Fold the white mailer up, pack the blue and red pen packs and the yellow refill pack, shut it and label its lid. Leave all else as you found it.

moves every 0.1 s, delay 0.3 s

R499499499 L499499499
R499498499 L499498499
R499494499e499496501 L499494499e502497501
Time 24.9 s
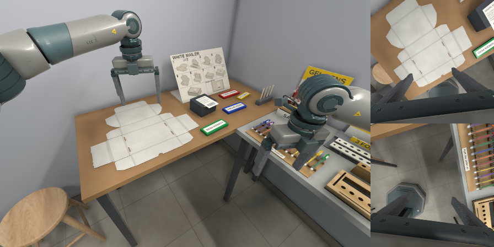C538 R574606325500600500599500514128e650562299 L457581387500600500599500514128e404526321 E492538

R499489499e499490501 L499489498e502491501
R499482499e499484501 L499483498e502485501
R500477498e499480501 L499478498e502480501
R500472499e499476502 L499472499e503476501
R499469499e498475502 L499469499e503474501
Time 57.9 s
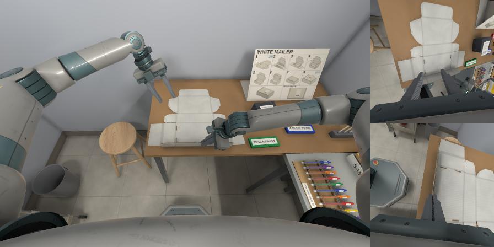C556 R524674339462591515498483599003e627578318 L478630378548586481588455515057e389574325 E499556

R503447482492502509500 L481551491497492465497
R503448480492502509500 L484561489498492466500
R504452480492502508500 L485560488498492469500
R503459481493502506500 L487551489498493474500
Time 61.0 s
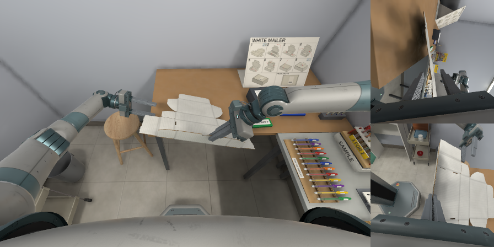C556 R527640328445584501504502600003e643559304 L463654375598516487520407533054e390613299 E499556

B450500501
B459500501
B469500500
B481500500
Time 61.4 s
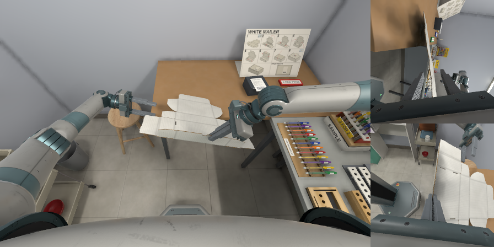C556 R527640328445584501504502600003e643559309 L463654375598516488520407532054e390613304 E499556

R500500500499500501500 B492500500
hold
hold
L500498498
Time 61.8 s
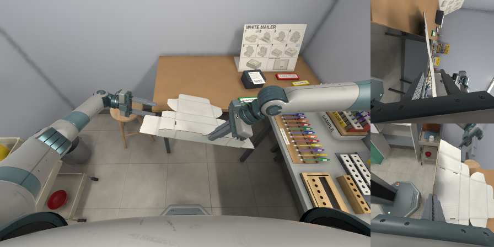C556 R527640329445584501504502600003e643559309 L463654376598516488520407532054e391613305 E499556

hold
hold
hold
hold
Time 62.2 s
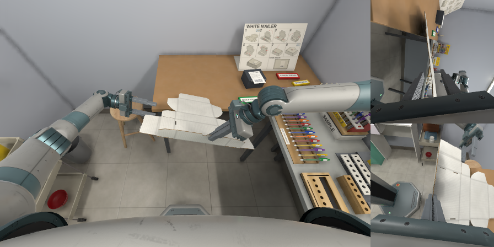C556 R527640328445583500504503600003e643559307 L463654375598516487520408533054e390613303 E499556

hold
hold
hold
L502499498
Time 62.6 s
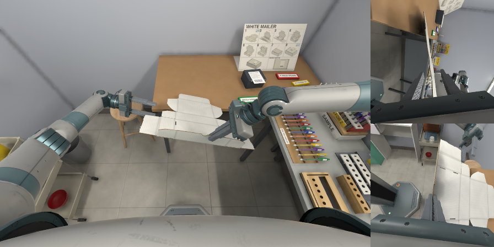C556 R527640328445583500504503600003e643559308 L463654375598516488520407532054e390613303 E499556

L513502497
L526506496499500500496
L539510495
L547512494499500501497
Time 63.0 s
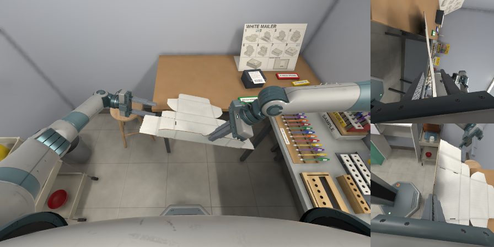C556 R527640328445583500504503600003e643559308 L464654375598516488520407532054e390613303 E499556

L551512494499500501500
L551512494499499501500e523510504
L544511494498499501500e521509504
L536509495e519507504
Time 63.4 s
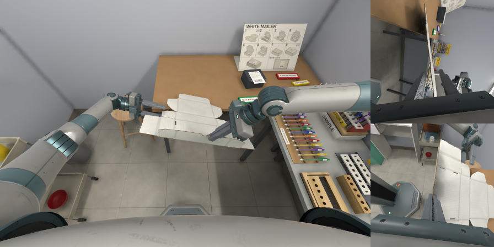C556 R527640328445583500504503600003e643559307 L477658374598517487520408534047e395617303 E499556

L522505496
L511502498500500500460
L502500499500500500460
L500499499500500500461
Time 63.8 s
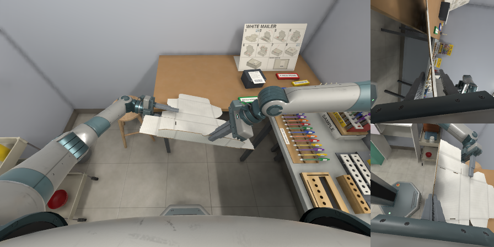C556 R527640328445583500504503600003e643559307 L492662372598517487521409536047e401620304 E499556

hold
L499498500502500500500
R499498499502500499500 L500492503511501499500
R498496500504500498500 L500485507521503497500
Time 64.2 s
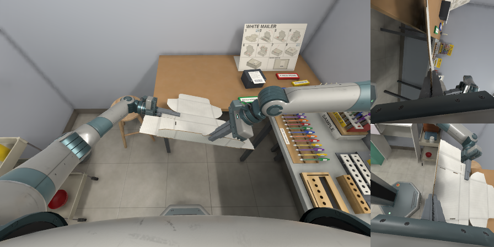C556 R527640328445583500504503600003e643559307 L494662372598517487521409535002e403621304 E499556

R495495503506499497500 L499476511533504495500
R493495505507499496500 L497471514543505494500
R488496508508499495500 L493468513551506494500e495495503
R486497509509499495500 L490468512557506493500e492496500
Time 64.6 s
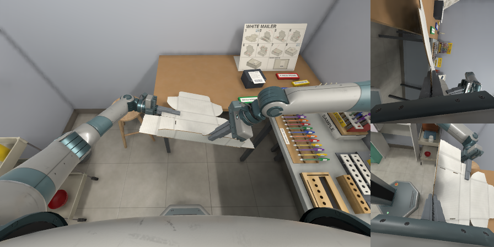C556 R526639328446584503504499600003e643559308 L494659374598517487520404521002e403621305 E499556

R484501511510499495500 L487471509561506493500
R483505511510499494500 L485475505563505493500
R483510511511499494500 L484482501563504493500
R484513512510499494500 L484488499562504494500e495512484
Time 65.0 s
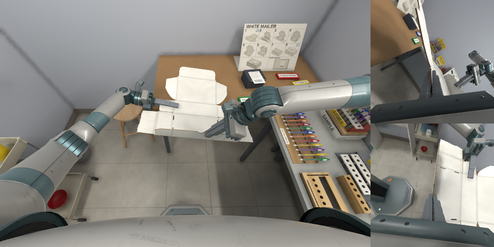C556 R522639332452587513503487599003e636560314 L491647379598517492511413453002e400619304 E499556

R485515512510499495500 L485496498557503494500e499512484
R487516511509500496500 L487501497550502495500e501512486
R489515509508500496500 L489504499536501496500
R492516507508500497500 L491504501522500496500
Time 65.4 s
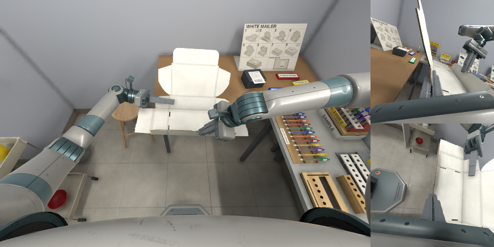C556 R517642336458588522501476597003e629564320 L487642380599514497503459409002e399622300 E499556

R495520504514500498500
R498528499521500499500 L498501500
R500532498528500500500
R501534498530500501500e495565473 L501499498501500500500
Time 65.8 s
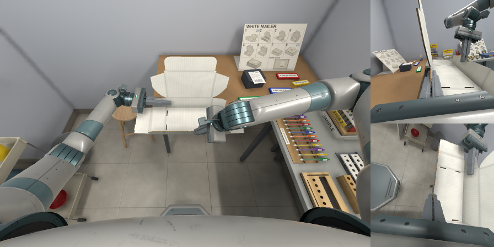C556 R513650340462586534499463593003e621573324 L483644380600509501502499400002e399626296 E499556

R500534501531500500500e494563469
R500536505532500500500e491560467
R500537508533500500500e488557466
R500537510534500500500e485552468
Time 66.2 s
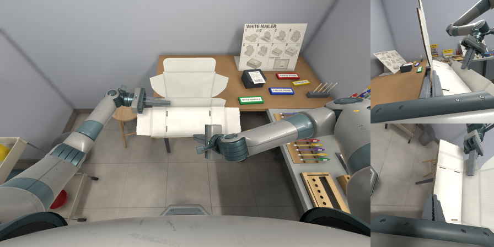C556 R513662340462569562499433574003e619596316 L483644380600509501501499400002e399626296 E499556

R500534512532500500500e481546472
R500528511527500500500e480536479
R500517507516500499500
R500507503507500499524
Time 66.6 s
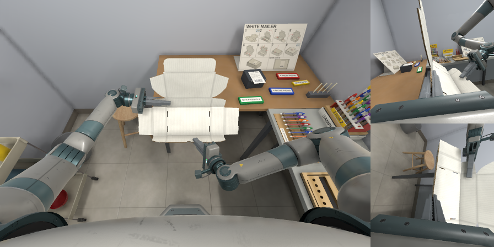C556 R513673343461542582500411546003e616611306 L483644380600509501501500400002e399626296 E499556

hold
hold
hold
R503498494
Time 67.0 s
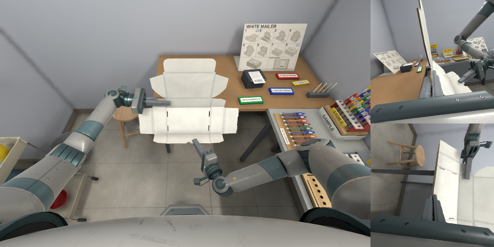C556 R513679346461525589500404527027e611621301 L483644380600509501501500400002e400626296 E499556

R508494482
R515489473496501503500 L500499499
R522481477488504511500e530485490
R528475488479506519497e541471493
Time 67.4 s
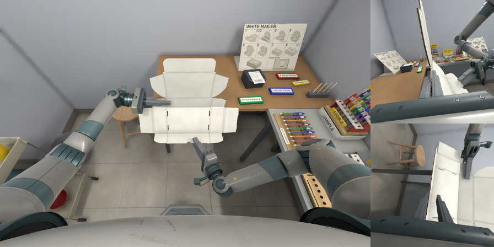C556 R514679344461526589499404528027e612621300 L483644380600509501501500400002e400626296 E499556

R531469499471509527500e550457496
R533466504466510531494e556446493
R533463506464510533500e557438490
R533462505463510533500e557433484
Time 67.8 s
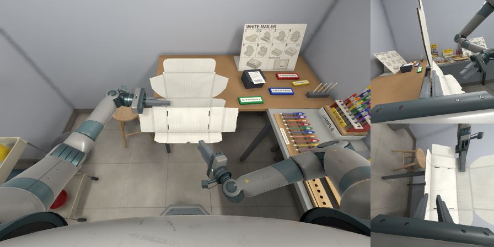C556 R522672339461537584519414547027e625613297 L483644380600509501501500400002e400626296 E499556

R532462505463510533496e554431478
R530463506465509530492e546432477
R527468511471505522500e534437483
R524473515477501514500e523441493
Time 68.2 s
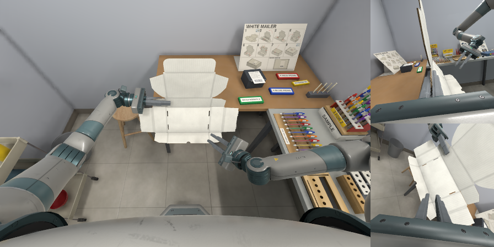C556 R533661341454553571550450570017e640597294 L482644380600509501501500400002e399626296 E499556

R522477518481498509497e515445500
R519481520485495504500e507450508
R516486521490492499500e499453517
R514490521494490495500e493454524
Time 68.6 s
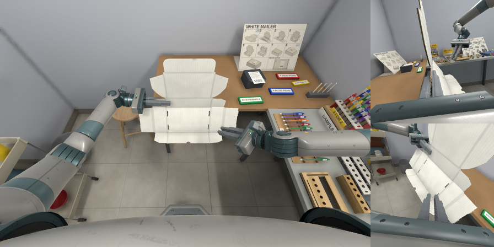C556 R542650345443562554563490577009e653575287 L482644380600509501501500400002e399626296 E499556

R513492521495489493500e485450533
R512493521496489493500
R511493519496491493503e473441539
R510494515497493494503e473452533
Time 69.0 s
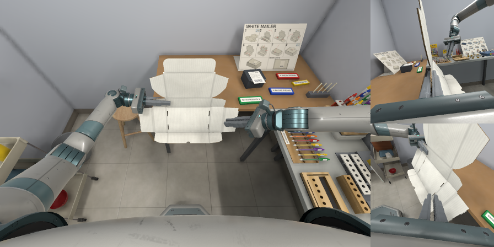C556 R548645353439569538553500585009e653554293 L482644380600509501501500400002e399626296 E499556

R509496512498495495495e479463524
R508497510499495495500e484477517
R506497509499495496500e489486512
R505497509499495496500e496498505
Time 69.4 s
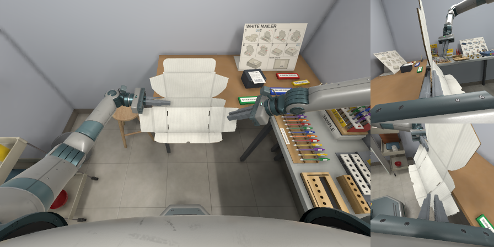C556 R552643359440574530545500589004e648539302 L482644380600509501501500400002e399626296 E499556

R503497508499495496500e501509501
R504496507499495496500e503514498
R505496508499495497500
R506496507499495497500
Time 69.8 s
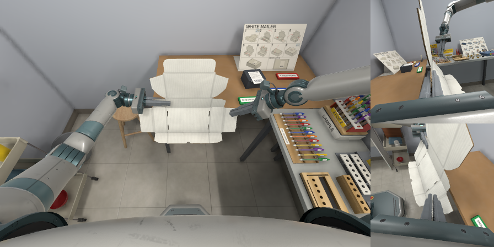C556 R554643363442577526540499592005e644534306 L482645380600509501501500400002e399626296 E499556

R505496508499495497500
R505496509499495496495
R509496515498492494500e494510509
R513494522497489492500e492515512
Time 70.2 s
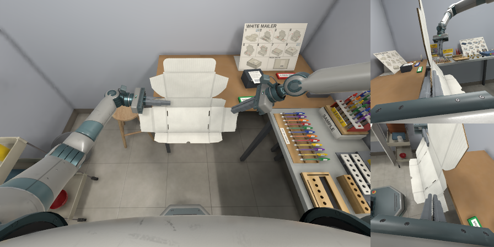C556 R557641366444580521534498594005e645538304 L482644380600509501501500400002e399626296 E499556

R512493520497490493500e493514510
hold
hold
hold
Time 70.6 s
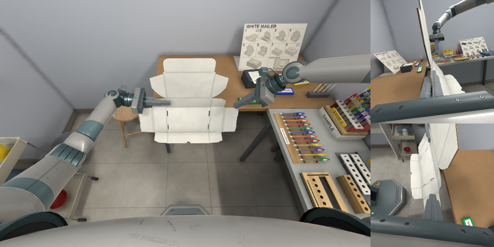C556 R560640372448585514524499597000e644540306 L482644380600509501501500400002e399626296 E499556

R500498499
hold
hold
R493503514499500500500
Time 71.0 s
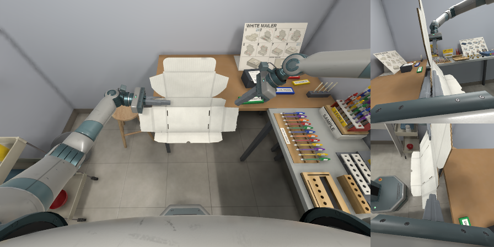C556 R561639374450586511521500598000e643541308 L482643380600509501501500400002e399626296 E499556

R485507530498500501500
R475512542497500501500
R467515543497500501500e458521541 Le503498503
R462515528e460515536
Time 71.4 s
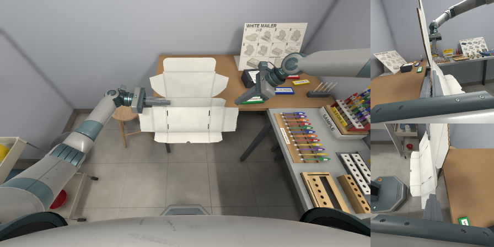C556 R560639377450586511521500598000e642542309 L482643380600509501501500400002e399626296 E499556

R462512509500501501500e472507523
R476507486500506500500e491496508
R493502471499511500500e506485495 Le504498503
R502500465497519499500e513481489
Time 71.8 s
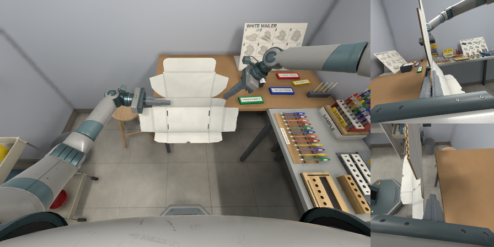C556 R549645389449586507521504598000e630549321 L482644380600509501501500400002e399626295 E499556

R502499468496524500500e508475492
R497499474496525500500e498472499
R493498479496524500500e493474503
R491499481495522500500e493484504
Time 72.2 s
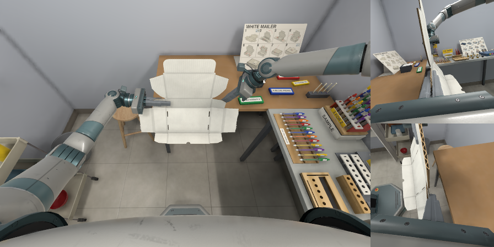C556 R546647381451586513536506593000e629545321 L483644380600509501501500400002e399626296 E499556

R489499482494522500500e498500502
R488499483494523500500e504516499
R486499484494525500500e506530498
R484499486494528500500e502533501
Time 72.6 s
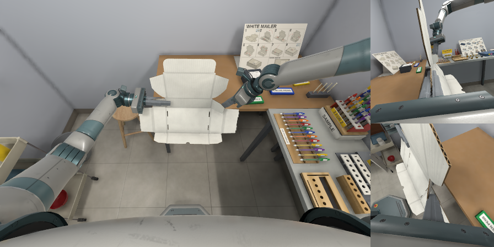C556 R544647373457587523563511577000e629536321 L483644380600509500500500400002e400626296 E499556

R479499489494530500500e492527509
R473498492494531500500e478522519
R465498499495529499500e464517527
R459499509497527498500e451514534
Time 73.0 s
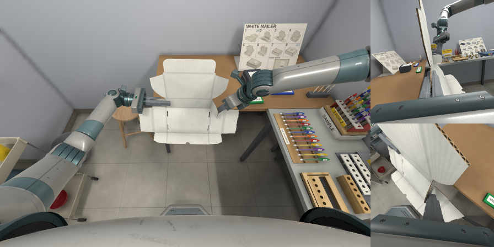C556 R538647368466589529584515552000e630545321 L482644380600509500500500400002e399626297 E499556

R459499519498524496500e443509536
R466499527499521496500e446505531
R476498526499516497500e458502522
R488499516
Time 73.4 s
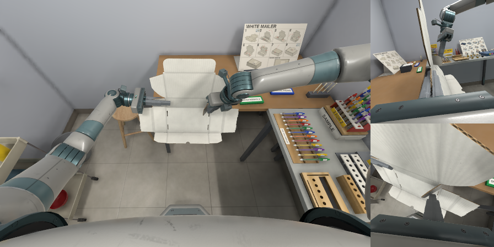C556 R527647370477591534596515524000e621550328 L482644380600509501501500400002e399626296 E499556

R499499501501501500500
R510499485501493502500
R519499475501487503500
R528499472501483504500
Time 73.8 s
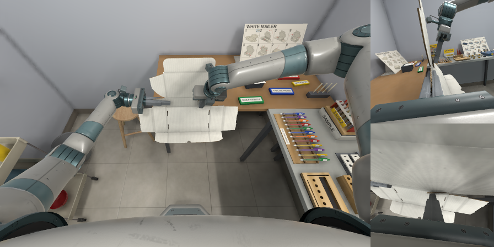C556 R520647377487592536599512506000e606551336 L483644380600509503503500400002e400626295 E499556

R534499476502481504500e548494471
R538499484503478504500
R541498485506479506500
R543496478511485509500
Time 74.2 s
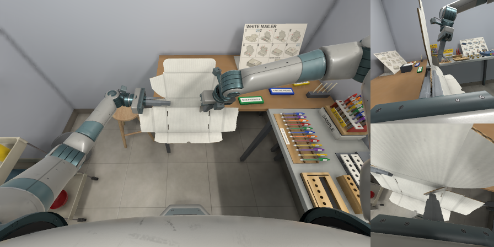C556 R526647370478591534596515521000e615551331 L483644380600509502502500400002e399626295 E499556

R538497468518489510510
R525500461524486508507
R511502459529481504511
R502503459531478501500
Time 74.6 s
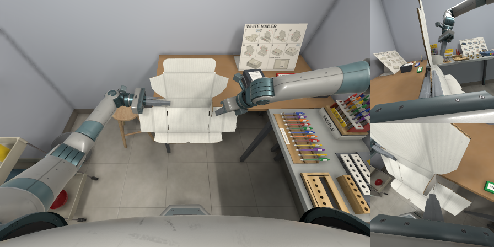C556 R541646364463586536588519544000e635550317 L483644380600509501501500400002e400626295 E499556

R499503460531477500500
R498504461531478499517
R498505463531481495500e514531455
R497507465533484492500e507531464
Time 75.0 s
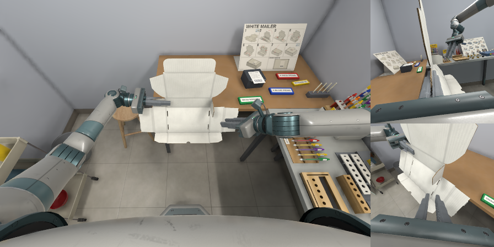C556 R545647350449568552574505567020e652564294 L482644380600509501501500400002e399626296 E499556

R494508471533491487517
R491509481533500481500
R489509489533508477511 L499499500499500499500
R488509493534514474500 L499500503494500499500
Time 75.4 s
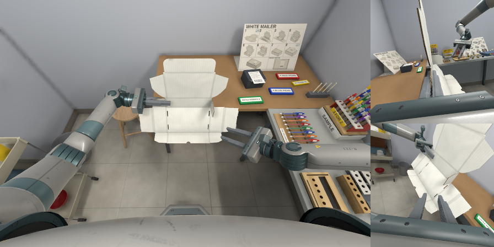C556 R545650338440550562557472578052e658575278 L482644380600509501501500400002e399626296 E499556

R488510494535517472511 L499500507487500500500
R488509492536519471500e436588508 L499501510480500500500
R488508491537520470512e430583502 L500501512474500500500
R487507489538520470500 L500503512470500500500
